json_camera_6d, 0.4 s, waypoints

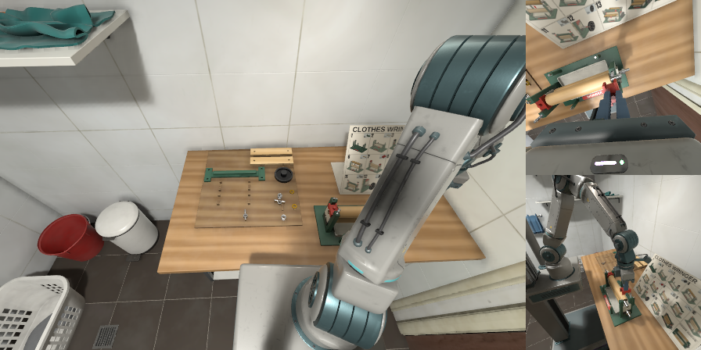R 494 56 664, 0 62 79, 97 19 -15, 9. Base. Camera 1567, 0 -62 -78
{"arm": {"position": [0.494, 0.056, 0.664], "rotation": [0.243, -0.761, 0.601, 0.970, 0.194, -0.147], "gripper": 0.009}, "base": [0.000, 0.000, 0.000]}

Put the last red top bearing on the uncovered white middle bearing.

{"arm": {"position": [0.500, 0.063, 0.674], "rotation": [0.245, -0.763, 0.598, 0.970, 0.193, -0.151], "gripper": 0.000}, "base": [0.000, 0.000, -0.001]}
